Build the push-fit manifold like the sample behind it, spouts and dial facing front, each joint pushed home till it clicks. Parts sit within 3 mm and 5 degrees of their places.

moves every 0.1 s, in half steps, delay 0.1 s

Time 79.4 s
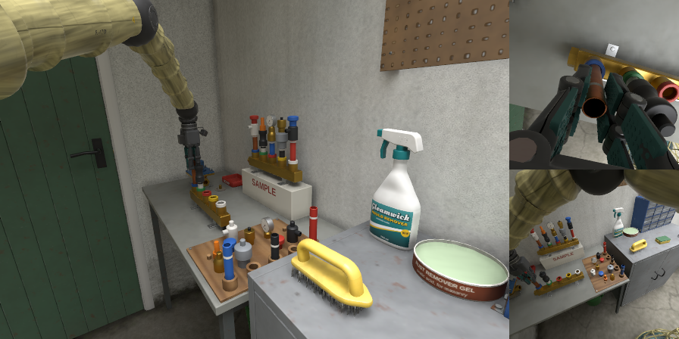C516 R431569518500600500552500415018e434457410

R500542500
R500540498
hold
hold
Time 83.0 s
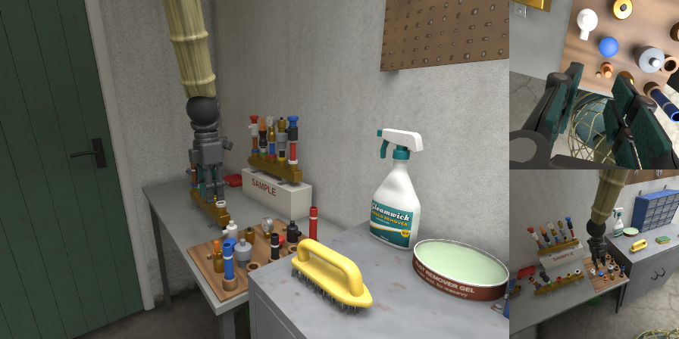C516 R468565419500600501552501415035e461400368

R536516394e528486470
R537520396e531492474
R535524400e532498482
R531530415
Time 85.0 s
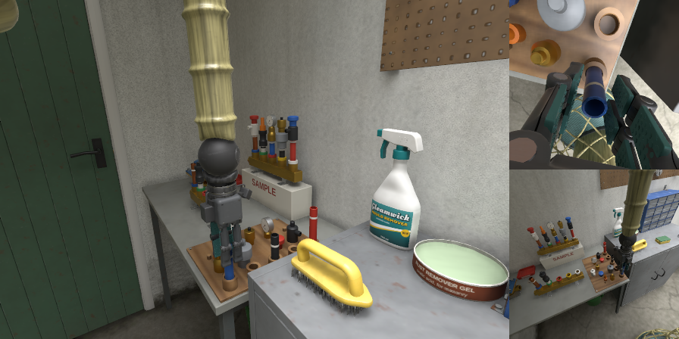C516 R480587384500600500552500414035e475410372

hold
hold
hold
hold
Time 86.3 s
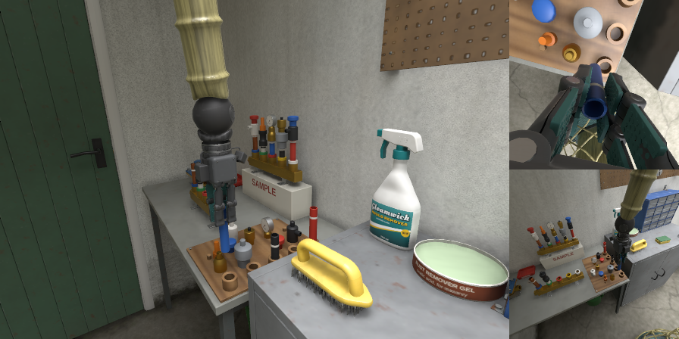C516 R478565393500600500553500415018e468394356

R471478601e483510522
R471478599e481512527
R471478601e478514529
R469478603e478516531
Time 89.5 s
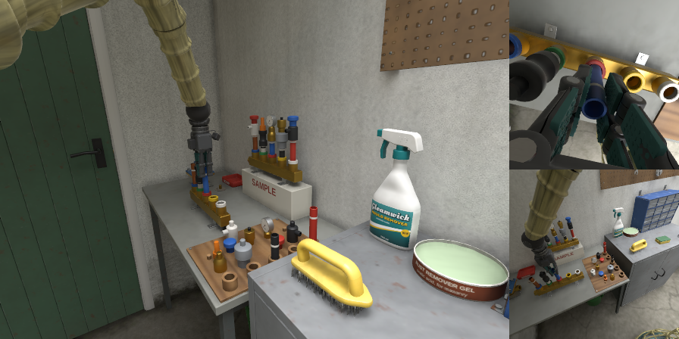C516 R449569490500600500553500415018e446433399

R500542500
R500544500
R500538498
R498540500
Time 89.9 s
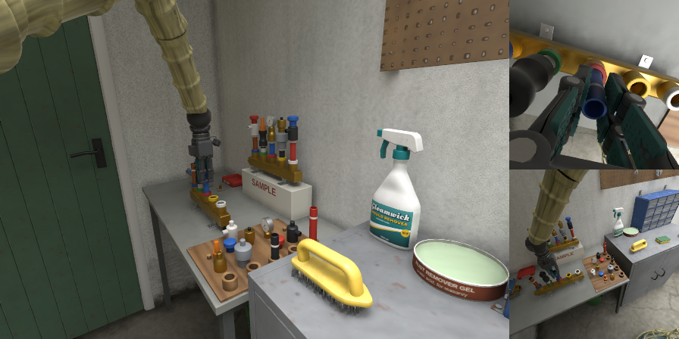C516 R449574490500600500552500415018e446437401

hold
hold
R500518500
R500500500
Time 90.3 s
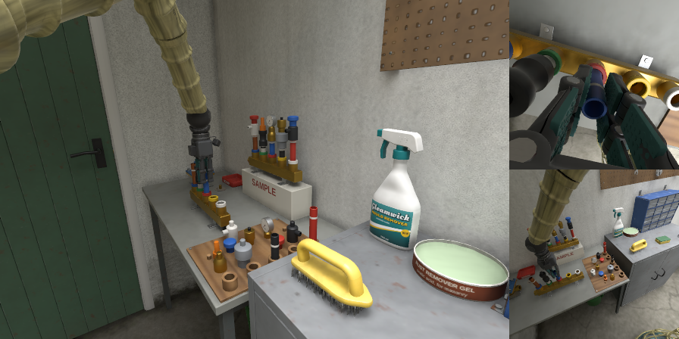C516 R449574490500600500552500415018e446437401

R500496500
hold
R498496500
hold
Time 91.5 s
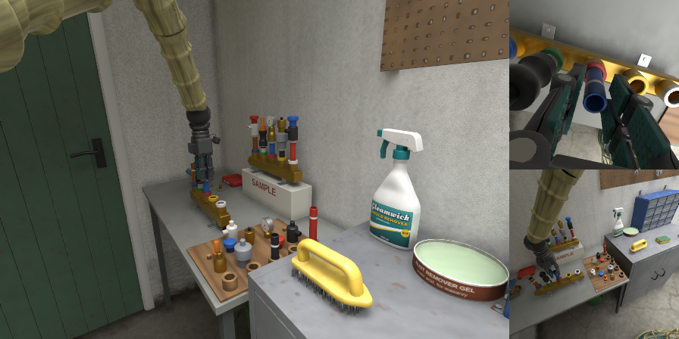C516 R449571490500600500553500415029e446434400

R517418474e517438459
R534432451e524434452
R547458431e532440451
R554490418e539454456
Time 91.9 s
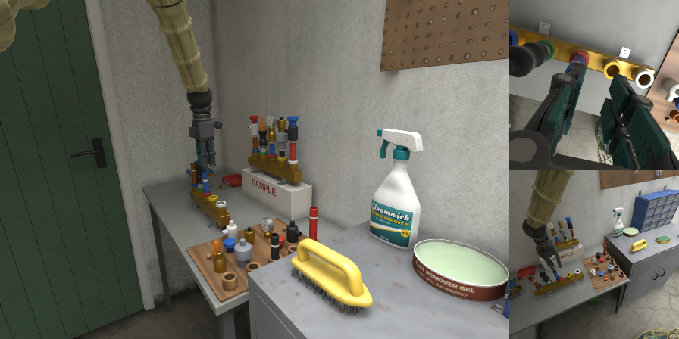C516 R454556482500600501553500415029e449422392

R555512416498500500505e539466462
R557524416e540476468
R558524418e542478468
R557522416
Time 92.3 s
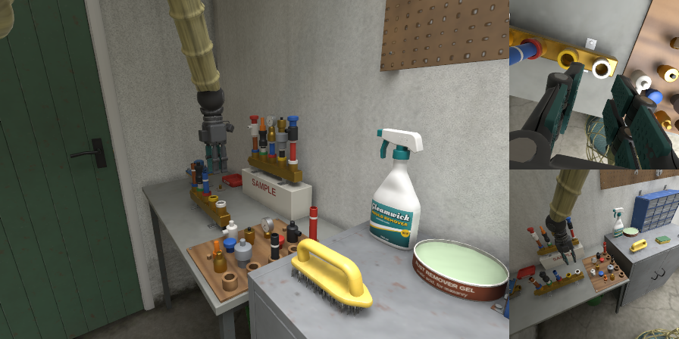C516 R466558464500600500553500415034e457413383

R557524414
R557524416
R556522418
R555522416
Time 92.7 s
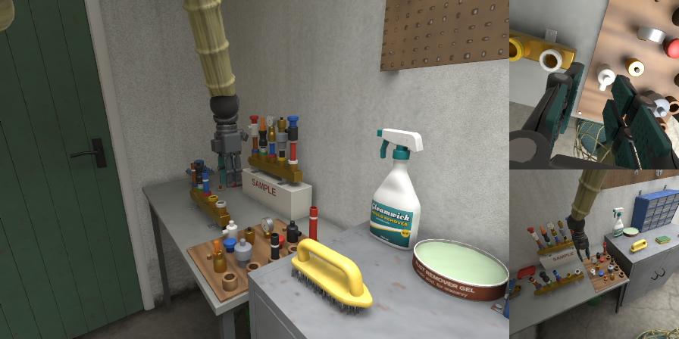C516 R479563445500600500552500415034e467409376

R555522416
R557524416
R557524416
R555524416e550498465
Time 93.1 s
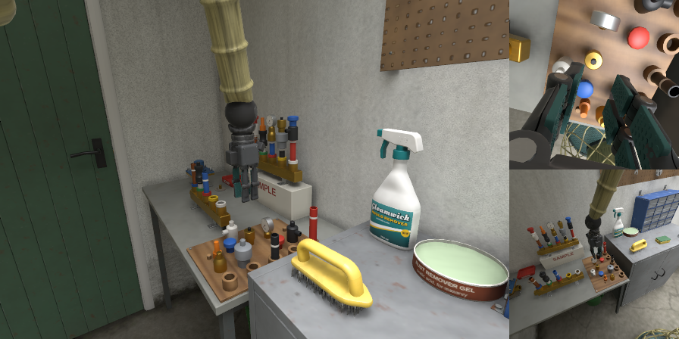C516 R490568429500600500552500415034e476408369

R555522416
R556526418
R550532425
R538538440
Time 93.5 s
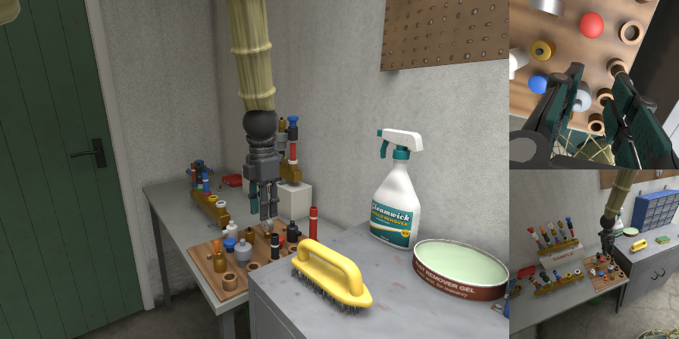C516 R503573412500600501553501415034e487408361

R525534460
R511520480
hold
hold
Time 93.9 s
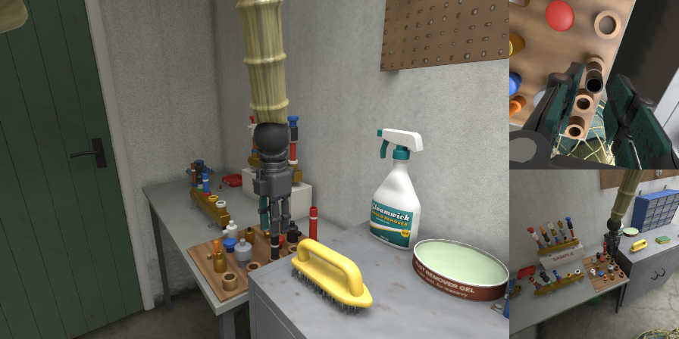C516 R509580402500600500553500415034e493411360

hold
R500514500
R500528502
R498540502
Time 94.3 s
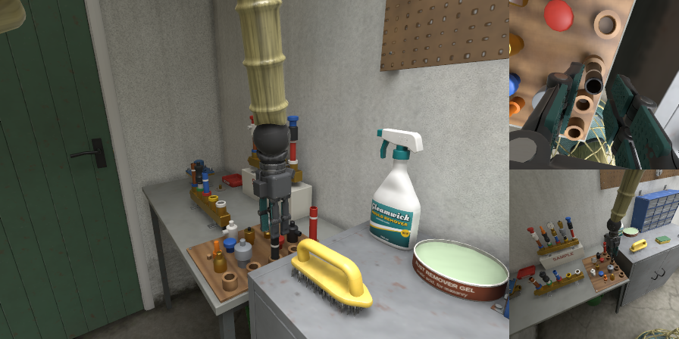C516 R509582402500600500552500415034e493412361

R498544500
R498538498
R500526500
R500514500
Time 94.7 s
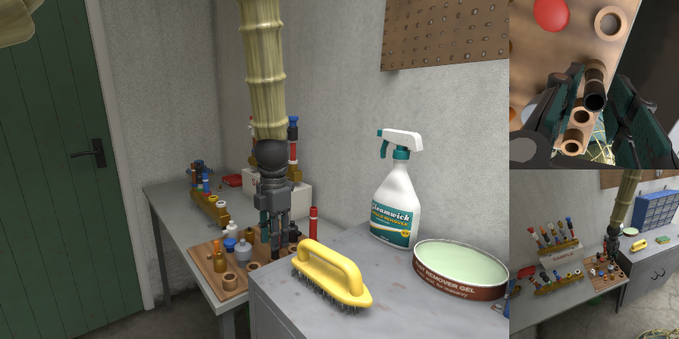C516 R509591402500600500552500415034e495419367

hold
hold
R498498500500500500466
hold
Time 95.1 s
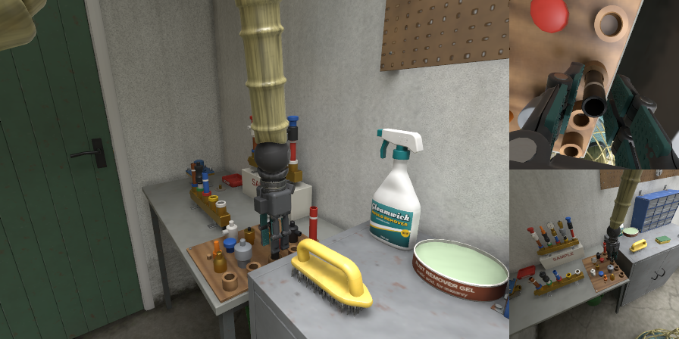C516 R509592402500600500552500415034e495420368

R500500500
hold
hold
hold
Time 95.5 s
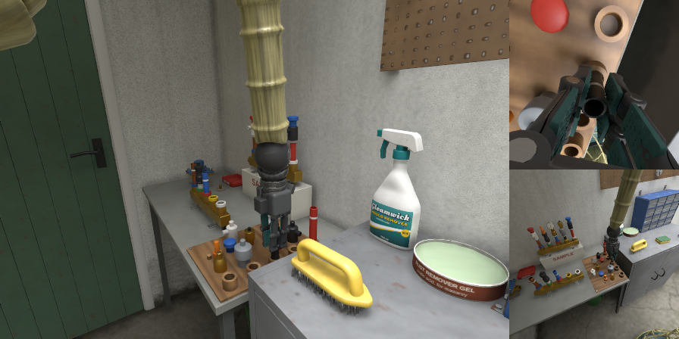C516 R509592402500600500552500415018e495420368

R498476500
R498448502
R495418507
R486406516e475436449
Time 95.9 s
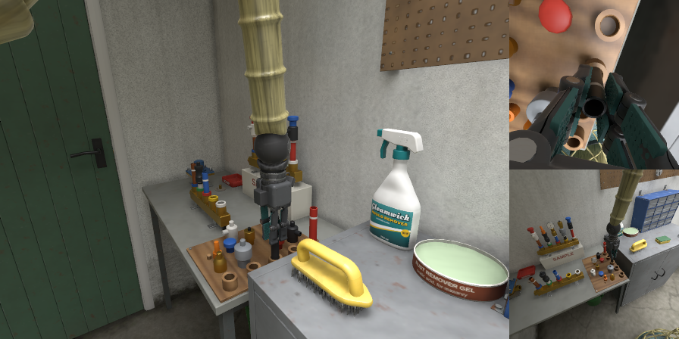C516 R509585403500600500552500415018e494416365

R469418540e466450470
R454438567
R444456582
R439466587
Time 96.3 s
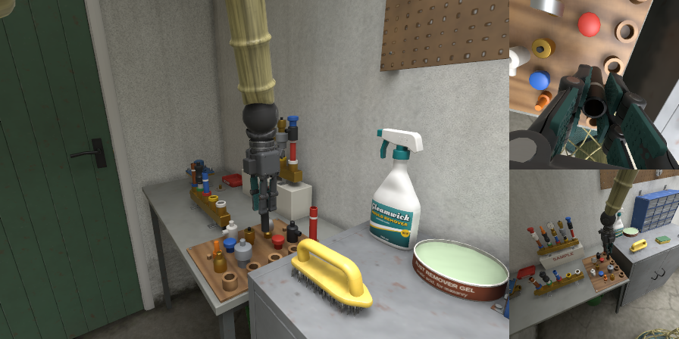C516 R502568413500600500552500415018e486405359

R439470585
R439470587
R439470589
R439470589e460506530
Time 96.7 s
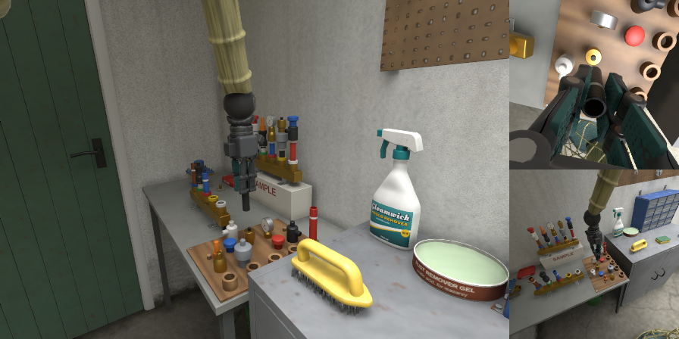C516 R488561432500600499552499415018e475404366

R439472587e462508529
R439470587e460510532
R441470587e458512532
R439472587e458516532
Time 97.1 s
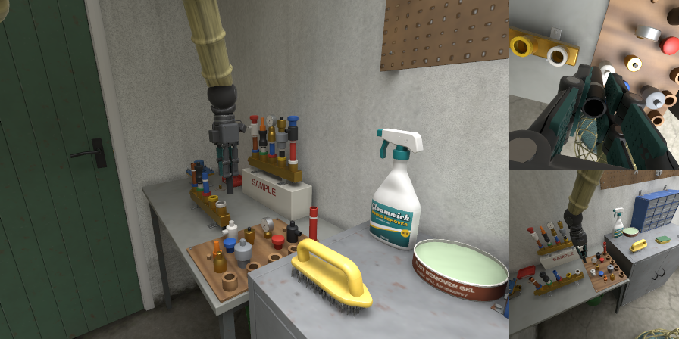C516 R475555451500600499553499415018e465406373

R437480587e459524538
R441494585e461532542
R448528576e466548551
R460562560e475560556
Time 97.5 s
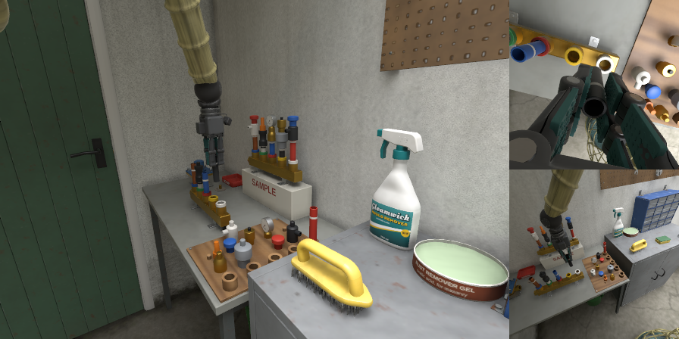C516 R462552469500600499552499415018e455411381

R476570535e490554544
R492560513e498538529
R500534498e504520514
hold
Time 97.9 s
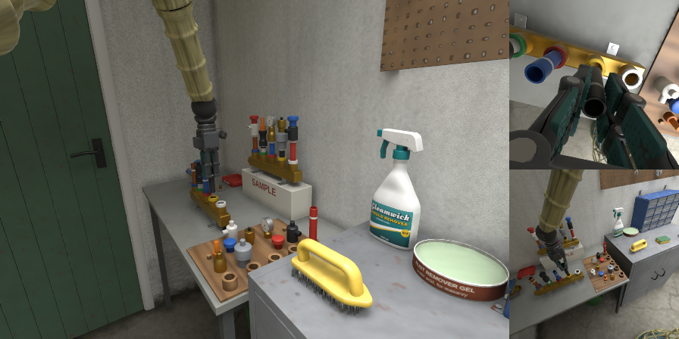C516 R457566476500600499552499415018e452422391

hold
hold
R502508500
R502518498
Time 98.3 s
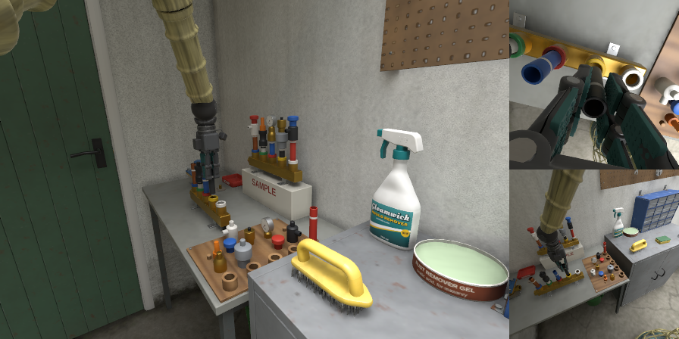C516 R457566476500600500552500415018e452423392

R500524498
R500524500
R500524500
R500528500
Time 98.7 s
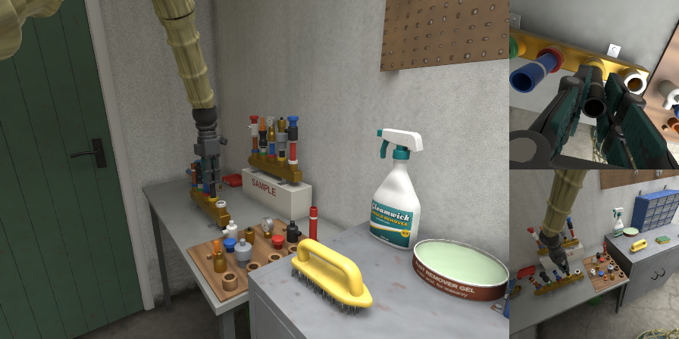C516 R457571476500600500552500415018e452426393

R498532500
R498538500
R500544500
R500544498
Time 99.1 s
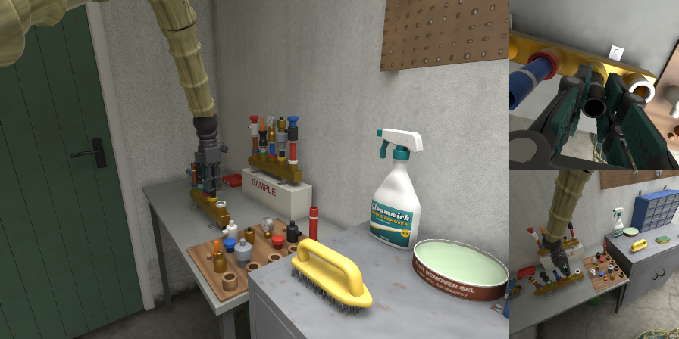C516 R457579476500600500552500415018e452431396

R500540498
hold
hold
R500518500
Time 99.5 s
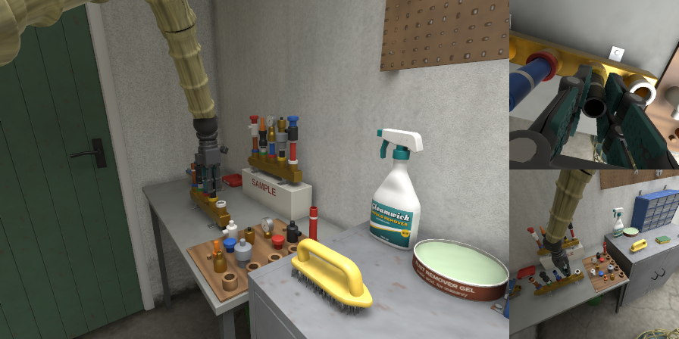C516 R457579476500600500552500415018e453432397

R500500500
R500496500
hold
hold
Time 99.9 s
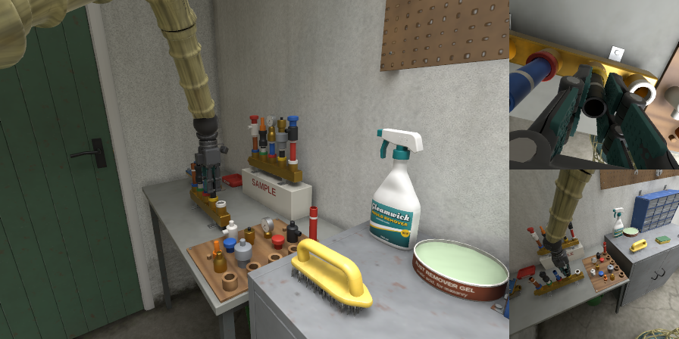C516 R457579476500600500552500415018e452431396

R498496500500500500511
hold
hold
hold
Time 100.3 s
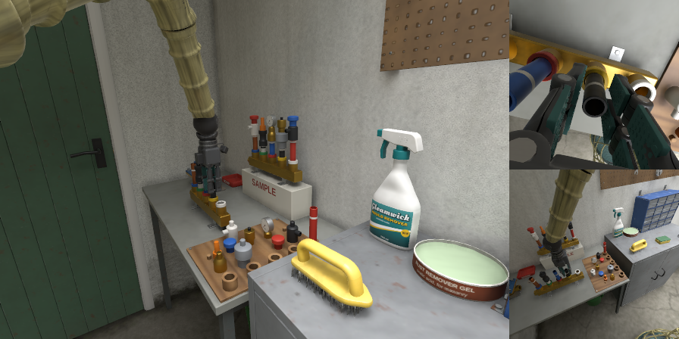C516 R457578476500600500552500415029e452431396

R500488500
R500466500
R507440493
R518422483e513448462
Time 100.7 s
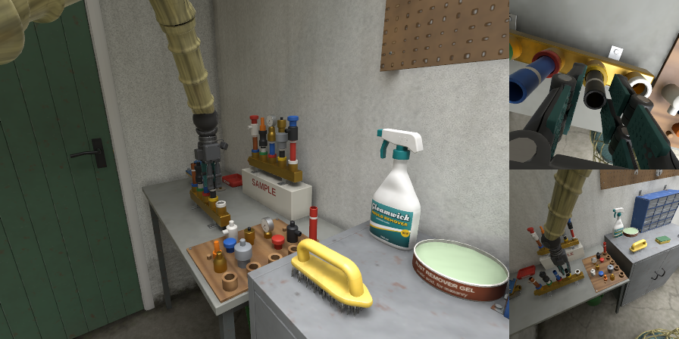C516 R457574476500600500552500415029e452428395

R539424473e528446454
R561446458e542454454
R578472447e551466459
R585494440e555478462
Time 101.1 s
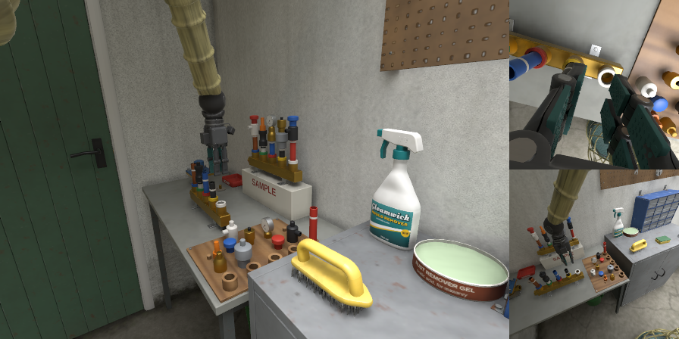C516 R467560469500600501552501415029e457417386

R585504438498502500505e558488466
R585506440e558490466
R587504440e556490464
R585506438e556492464
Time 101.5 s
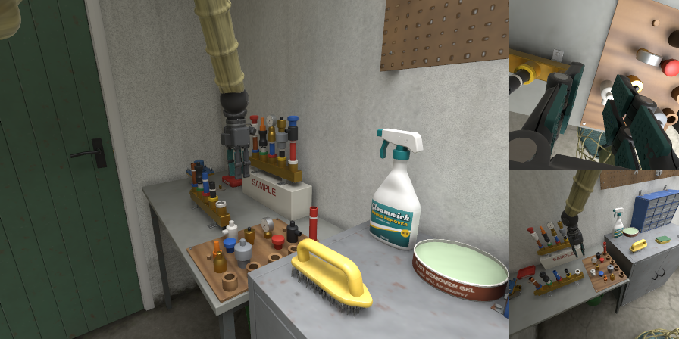C516 R484560458500600500552500414034e470413378

R585506440e555494462
R585506440e553496461
R585504440e553498461
R585504438e555498458
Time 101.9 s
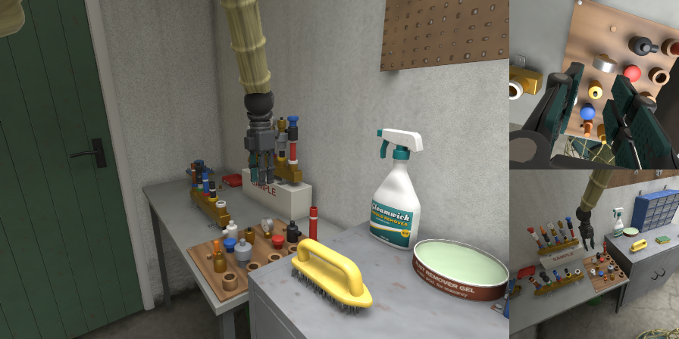C516 R505562443500600500552500414034e483412369

R585504440e553500459
R585506440e553502457
R583510440e551508459
R579520443e550514465
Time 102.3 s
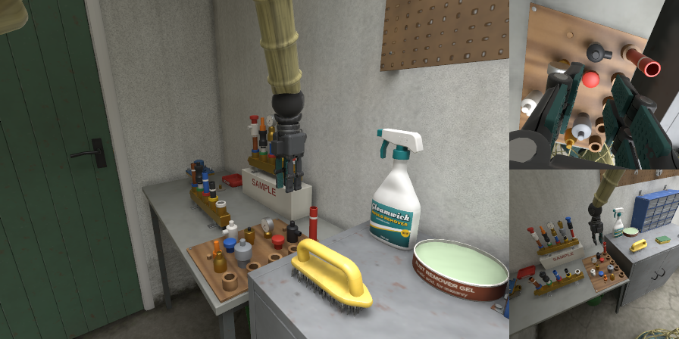C516 R524563430500600500552501414034e495412360

R566528453e543520476
R548534465e533522490
R526528480e520518499
R509512493
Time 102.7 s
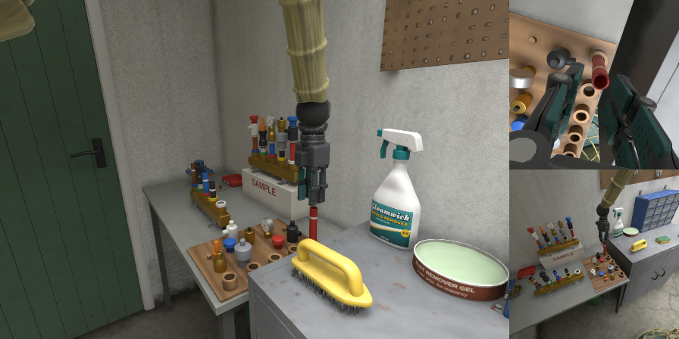C516 R537569421499600500552500414034e505416354

hold
hold
hold
hold
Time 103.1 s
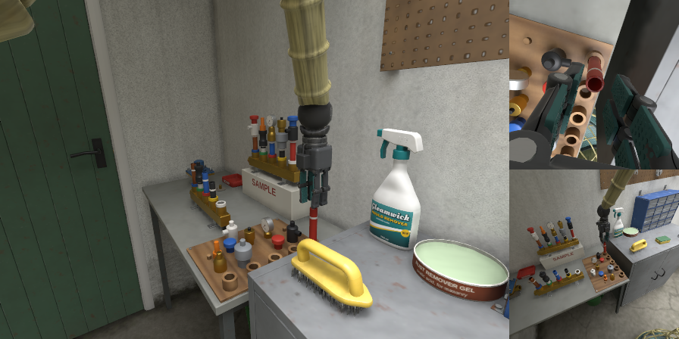C516 R538570420500600500552500414034e506417354

R500514500
R500528500
R500542502
R500548502
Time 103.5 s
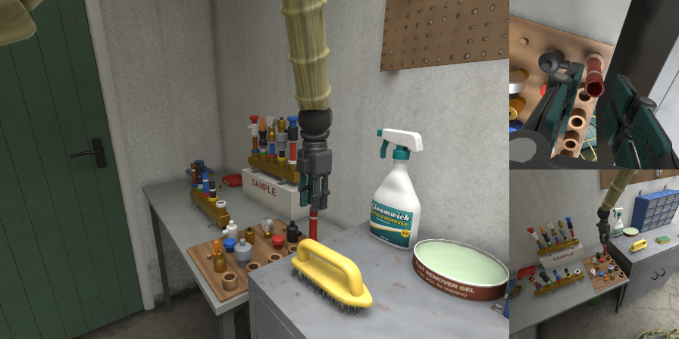C516 R538573420500600500552500414034e507419355

R500542498
R498528498
R498512500
hold
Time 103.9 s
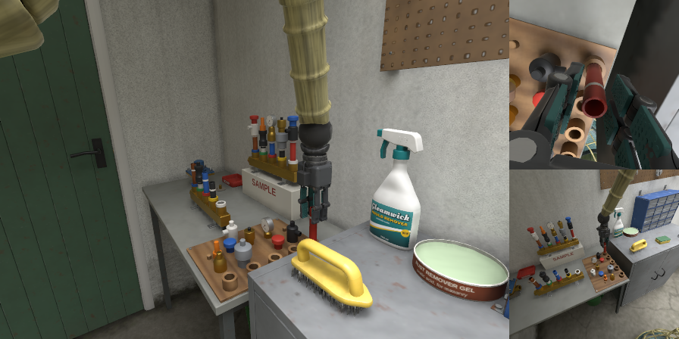C516 R538582421500600500552500414034e508425359

hold
R500498500500498500466
hold
hold
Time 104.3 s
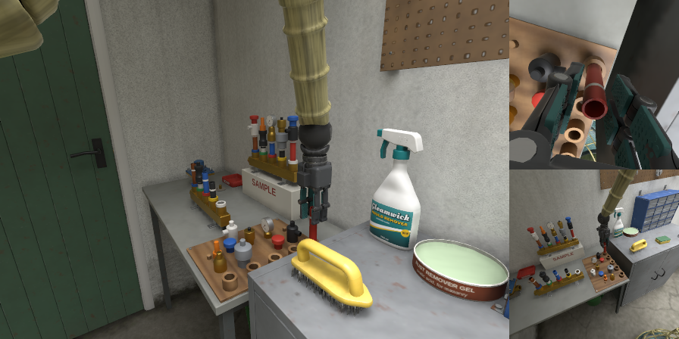C516 R538582421500600500552500415031e509425360

R498500500
hold
hold
R498476500
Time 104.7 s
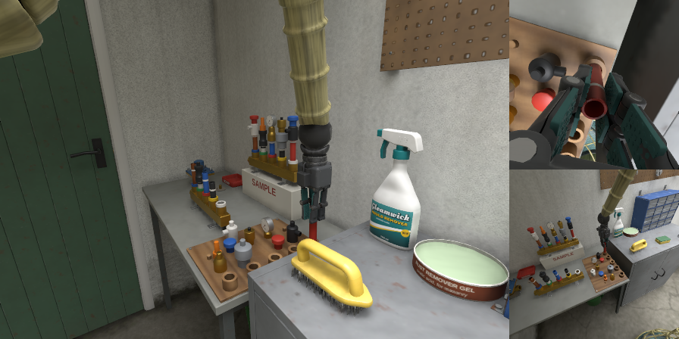C516 R538582421500600500552500415018e509425360

R498450500
R492424501
R483410506e475444467
R462414521e463448481
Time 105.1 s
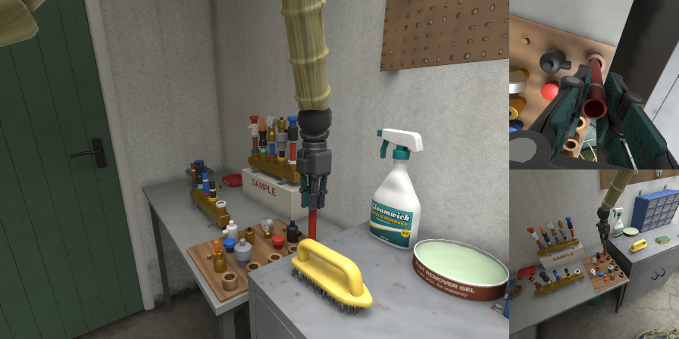C516 R537571421500600500552500415018e506419356

R440432536e452458500
R422452547e444466518
R414464552e443474526
R412466552e441478528
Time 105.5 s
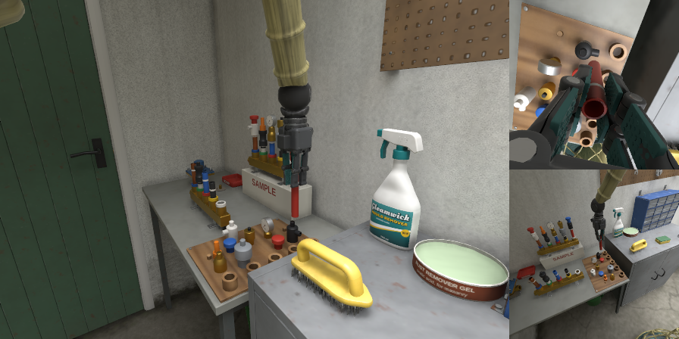C516 R523557429500600500553500415018e497409355

R412466550e443480526
R412466550e445482524
R412468552e445484524
R412468552e444486522
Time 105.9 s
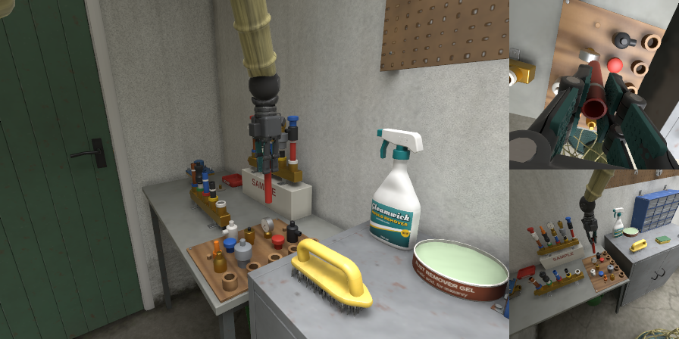C516 R504550440500600500553500415018e483404361

R414468550e446488521
R412468550e444490520
R414470550e446492521
R414482552e447500527
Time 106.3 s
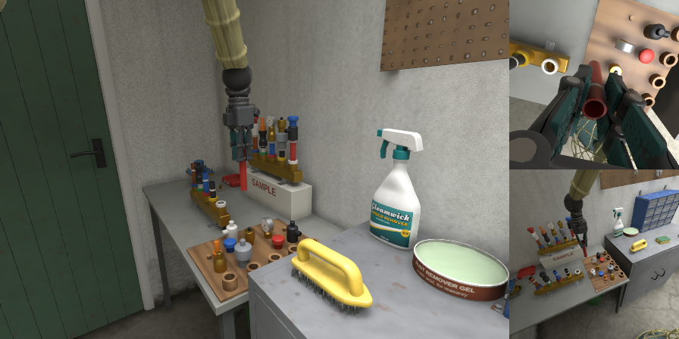C516 R485543450500600500553500415018e470402366

R416500550e450510533
R427534542e459526544
R442560534e470536550
R468568518e487538542
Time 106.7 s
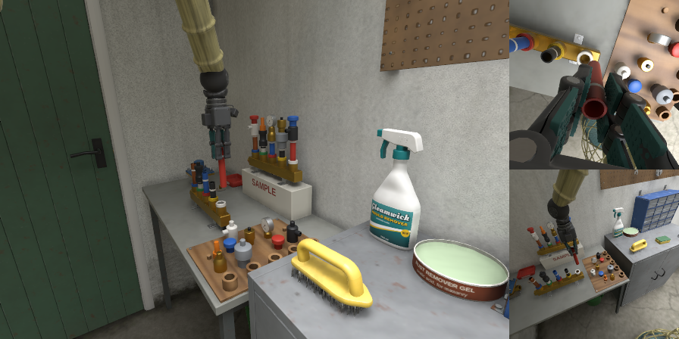C516 R468546460500600499552499415018e459404373

R489554508e500530528
R500528500e504516512
R502508498e503504504
Re500498500
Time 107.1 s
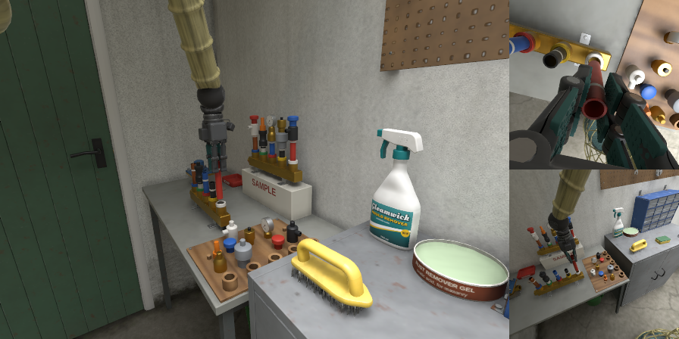C516 R466556462500600500552500415018e457411380

hold
R500502500
R500510500
R500520500
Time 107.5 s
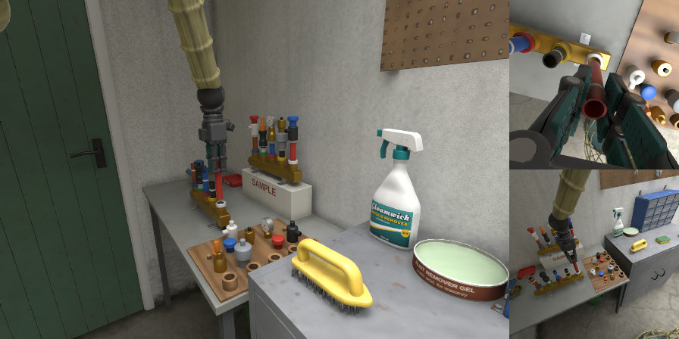C516 R466556462500600500553500415018e457411380

R500524500
R500526500
R500526498
R500526498
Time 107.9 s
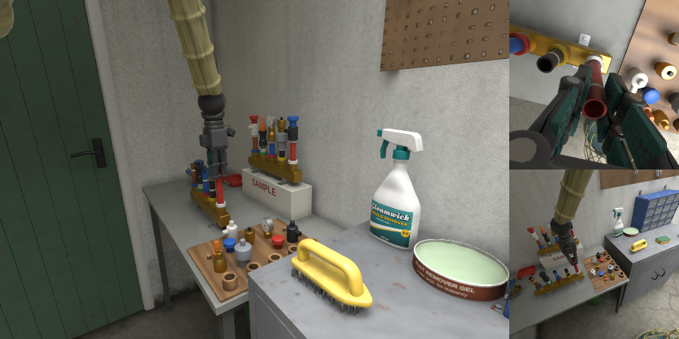C516 R466562462500600500552500415018e458413383

R500532498
R500538500
R500544500
R500542500e504528518
